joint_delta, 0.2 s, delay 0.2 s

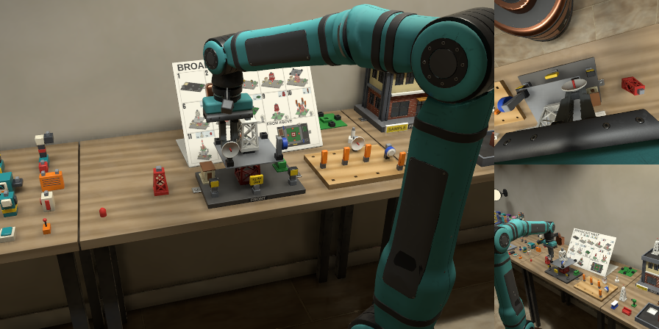R joints -30 -8 115 0 73 27, 497 252 154, 0 0 -100, -6 100 0, 13. Camera -605 434 707, 86 -18 -48, -20 -98 0

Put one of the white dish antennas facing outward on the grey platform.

R501502506500492499487
